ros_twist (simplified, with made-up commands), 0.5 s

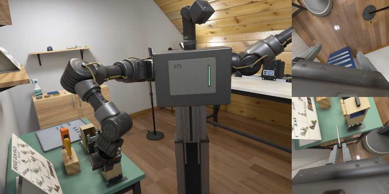R 402 -394 1029, -40 -39 -83, -62 78 -7, 14. L 353 513 1281, 0 0 -100, 0 100 0, 110. Base. Camera 1091 -75 1527, -95 -15 -27, -13 99 -9

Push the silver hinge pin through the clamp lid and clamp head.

right_twist: {linear: {x: -0.073, y: 0.021, z: -0.085}, angular: {x: -0.19, y: 0.44, z: 0.02}}
right_gripper: {position: 0.000}
left_twist: {linear: {x: 0.000, y: 0.000, z: 0.000}, angular: {x: 0.00, y: 0.00, z: 0.00}}
left_gripper: {position: 0.110}
cmd_vel: {linear: {x: 0.000, y: 0.000}, angular: {z: 0.000}}
